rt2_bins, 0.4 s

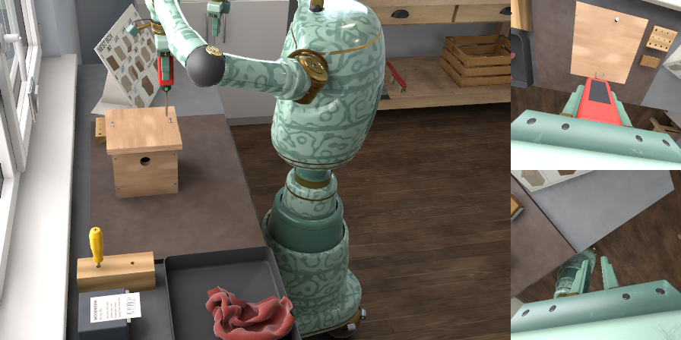R 420 -342 285, 1 1 -100, 0 -100 -1, 20. L 441 215 401, -1 0 -100, 35 -94 0, 42. Base. Camera -20 1696 1215, 10 -80 -59, -98 -17 6

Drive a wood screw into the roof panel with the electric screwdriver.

0 128 128 128 128 128 128 208 129 110 126 129 129 127 252 128 128 128
